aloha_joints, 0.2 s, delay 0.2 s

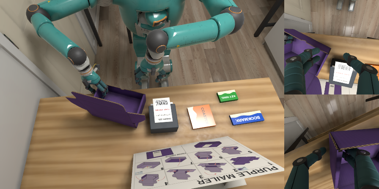R joints 85 87 -60 114 85 -68 -23, 525 -286 31, 25 13 -96, 27 94 19, 28, tips 0 -23 145, 12 23 146, -12 22 146. L joints 120 39 -68 83 99 -90 -14, 528 -33 143, 1 -16 -99, -7 98 -16, 60, tips 0 39 146, 12 -38 146, -12 -38 147. Torso joints 379. Base. Camera 921 -18 789, -45 -6 -89, 1 100 -8
[2.087, 0.674, -1.191, 1.452, 1.720, -1.571, -0.242, 0.48, 0.000, 0.039, 0.146, 0.012, -0.038, 0.146, -0.012, -0.038, 0.147, 1.485, 1.516, -1.042, 1.985, 1.480, -1.194, -0.396, 0.22, 0.000, -0.023, 0.145, 0.012, 0.023, 0.146, -0.012, 0.022, 0.146, 0.379, 0.000, 0.000, 0.000]

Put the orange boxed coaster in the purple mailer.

[2.093, 0.676, -1.207, 1.453, 1.725, -1.561, -0.246, 0.49, 0.000, 0.040, 0.146, 0.012, -0.039, 0.146, -0.012, -0.039, 0.147, 1.542, 1.550, -1.070, 2.006, 1.522, -1.205, -0.396, 0.24, 0.000, -0.024, 0.146, 0.012, 0.023, 0.146, -0.012, 0.023, 0.146, 0.380, 0.000, 0.000, 0.000]
